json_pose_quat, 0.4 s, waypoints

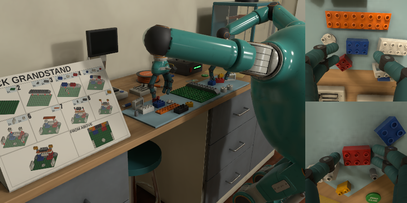R 463 -210 37, -1 0 -100, 66 75 -1, 52, tips 0 -35 146, 12 34 146, -12 34 147. L 468 272 73, 1 -1 -100, 2 100 -1, 57, tips 0 38 145, 12 -36 146, -12 -36 147. Base. Camera -320 1129 494, 65 -67 -37, -72 -70 0
{"right": {"position": [0.463, -0.210, 0.037], "rotation": [0.003, -0.351, -0.936, 0.002], "gripper": 0.052, "thumb": [0.000, -0.035, 0.146], "index": [0.012, 0.034, 0.146], "middle": [-0.012, 0.034, 0.147]}, "left": {"position": [0.468, 0.272, 0.073], "rotation": [0.004, 0.008, 1.000, -0.003], "gripper": 0.057, "thumb": [0.000, 0.038, 0.145], "index": [0.012, -0.036, 0.146], "middle": [-0.012, -0.036, 0.147]}, "base": [0.000, 0.000, 0.000]}

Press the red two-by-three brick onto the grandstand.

{"right": {"position": [0.463, -0.210, 0.032], "rotation": [0.002, -0.351, -0.936, 0.002], "gripper": 0.030, "thumb": [0.000, -0.028, 0.146], "index": [0.012, 0.028, 0.146], "middle": [-0.012, 0.028, 0.146]}, "left": {"thumb": [0.000, 0.037, 0.146], "index": [0.012, -0.037, 0.146]}}
